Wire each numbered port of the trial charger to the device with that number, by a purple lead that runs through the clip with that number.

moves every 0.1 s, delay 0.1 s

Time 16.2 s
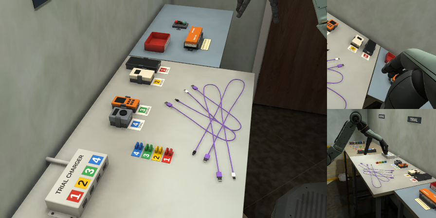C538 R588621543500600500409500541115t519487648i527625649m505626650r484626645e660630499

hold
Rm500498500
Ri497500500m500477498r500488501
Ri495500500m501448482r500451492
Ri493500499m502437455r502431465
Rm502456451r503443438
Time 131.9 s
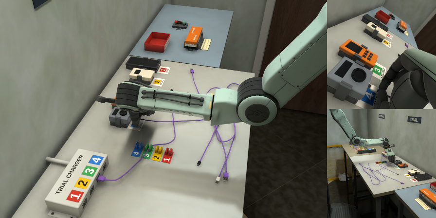C538 R479687470496599513533489594000t522547628i525564631m508554576r486552567e559625415

R495499501
R494499500
R494499500
hold
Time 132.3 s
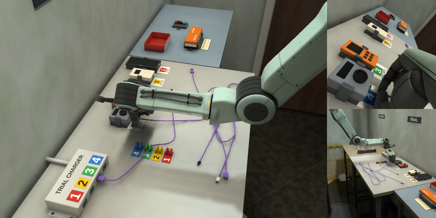C538 R478687470496599513533489594000t521547628i525564631m508554576r486552567e558624415

hold
R493499501
R491499501
R490499501
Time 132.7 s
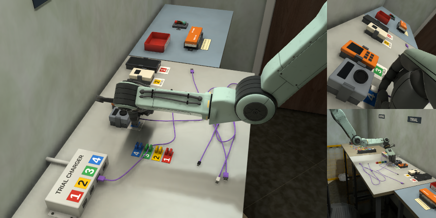C538 R477687470496599513533489594000t521547628i525564631m508554576r486552567e557624416

R490499500
R489499500
R487498501
R487498501
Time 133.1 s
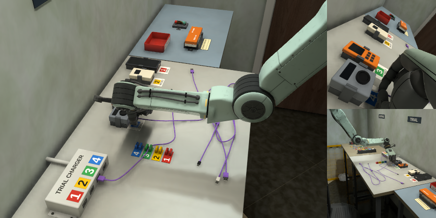C538 R477687470496599513534489594000t521548628i525565631m508554576r486552567e555623416

hold
hold
R491498500t501503498i501495497
R495498500t500499500i500499500
R499499499i500500499
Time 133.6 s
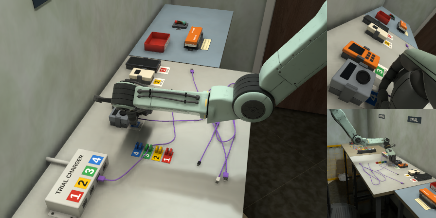C538 R476687470496599513534489594000t521548628i525566631m508554576r486552567e556623416

R503499498i500501499
R508497497t500498500i500501499
R512493497499502499500t500498500i500501500
R511487501498508500500t500494500i499505500m500499504r500498503
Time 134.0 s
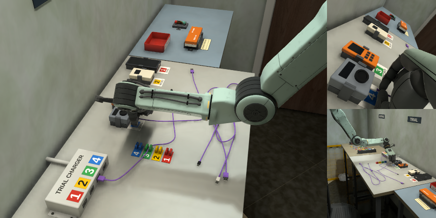C538 R478686470495599513533489594000t521547628i525567631m508554576r486552567e559625415

R509484505498515501500t501493501i499507500m500499507r501497507
R508489509497523503500i499505500m500500507r501497508
R509497511496528503500t501497500i500502500m500500507r500499507
R511500511496530503500m500500507r500500505
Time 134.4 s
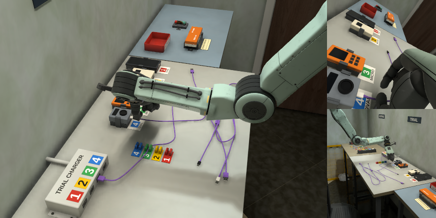C538 R482681471495599511553494585004t522540629i524574631m508553582r487549574e556623417

R511499510497529504500m500499504r500500504
R510499509497527504500m500500502
R509499508498524504500m500500501
R506500506499517503500
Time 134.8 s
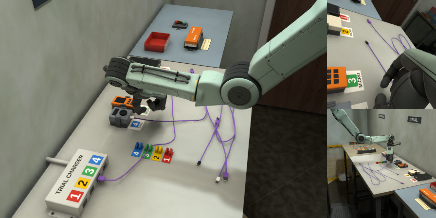C538 R487681475493599508584502554005t522539628i524574631m508552588r487548579e549617424

R504500504499511501500m500500501
R502500502499506500500
hold
hold
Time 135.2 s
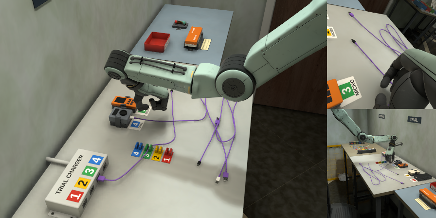C538 R489681477491599509593505537005t522539628i524574631m508552589r487548580e547615427

B500500499
B502500492
B506500479
R500500501 B509500464
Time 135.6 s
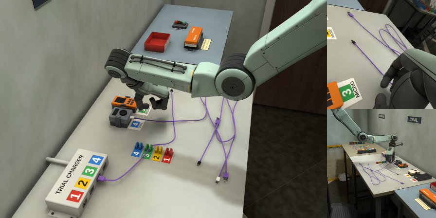C538 R490681479491599509593505535005t522539628i524574631m508552589r487548580e547615428

R500501503 B512499453
B514499447
B514499447
B512499451
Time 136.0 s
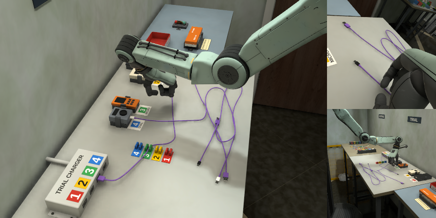C538 R498681501493599510598505522005t522539628i524574631m508552589r487548580e547615441

B510500460
B508500473
B504500487
R499500498
